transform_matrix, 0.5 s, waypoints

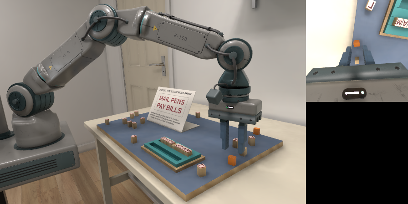R 496 -493 67, 0 1 -100, -31 95 1, 29. Base. Camera 109 -811 299, 46 86 -22, 87 -48 -7
matrix: -0.951 -0.310 0.005 0.496 -0.310 0.951 0.008 -0.493 -0.007 0.006 -1.000 0.067; gripper: 0.029
base: 0.000 0.000 0.000

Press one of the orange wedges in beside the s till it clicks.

matrix: -0.954 -0.300 0.005 0.496 -0.300 0.954 0.008 -0.492 -0.007 0.006 -1.000 0.048
